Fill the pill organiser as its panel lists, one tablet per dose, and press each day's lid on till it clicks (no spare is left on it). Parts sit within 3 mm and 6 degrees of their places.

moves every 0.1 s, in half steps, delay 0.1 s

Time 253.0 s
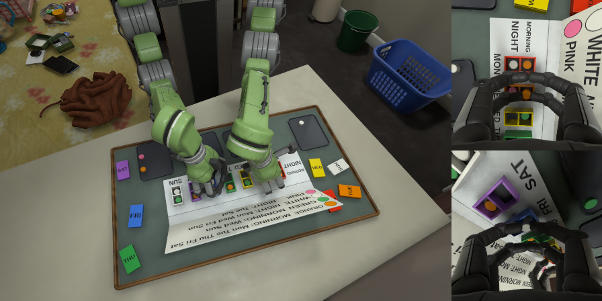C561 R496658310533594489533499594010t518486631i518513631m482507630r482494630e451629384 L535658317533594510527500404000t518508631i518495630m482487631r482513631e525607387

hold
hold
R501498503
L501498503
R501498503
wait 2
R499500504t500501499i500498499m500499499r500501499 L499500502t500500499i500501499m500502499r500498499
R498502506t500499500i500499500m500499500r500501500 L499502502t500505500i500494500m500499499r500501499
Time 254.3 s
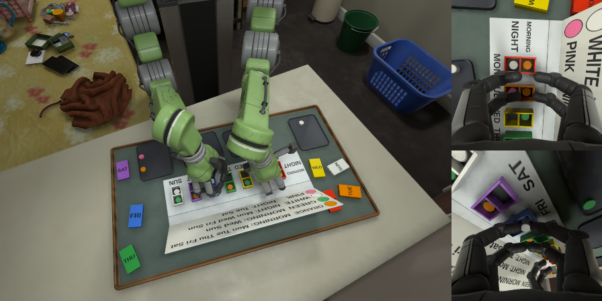C561 R496658311533594489533499594014t518484631i518514631m482508630r482492630e451630385 L535658317533594510527500404023t518520631i518481631m482481630r482519630e525608387

R498488506499502502500t500493500i500509500m500512500r500488500 L498486510499500504500r500502500
R495480513499506502500t500496500i500506500 L497478520497502507500
R487478534501518503500 L491478546495506519500
R477482555503532503500 L485482573493510534500
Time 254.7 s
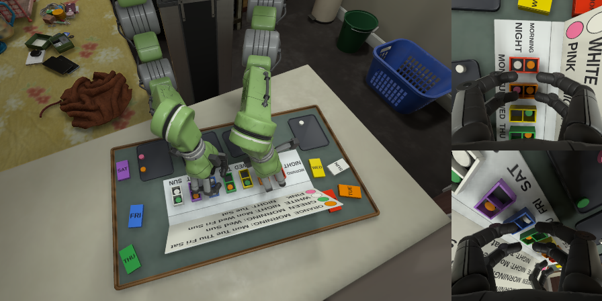C561 R495655314531594487540500592026t518479631i518521631m482519630r482481630e450630387 L534655321526596507525500403026t518521631i518479630m482479631r482521630e527609393

R469488574502544505500e492508527 L481490595491514546500t500499500e533526603
R466498583502550505500e478524573 L478498607491516552500i500501500r500499500e534528614
R465512581502548505500e474520578 L480508604493514551500e527528609
R468522567505542504500e475518565 L480518591495512545500e520530593
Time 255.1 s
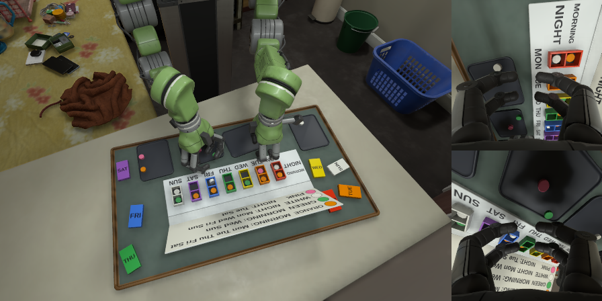C561 R488655330522595479568500573026t518479631i518521631m482520630r482480630e446635403 L528655343491600498514500401025t518520631i518479630m482479631r482521630e533615417

R478534545503528503500e481514550 L483532566497510535500e510530568
R488542525503516503500e484514537 L488542543500508523500e504528545
R494534510502508501500e495504513 L494536521501504513500e502522522
R498522506 L497526507
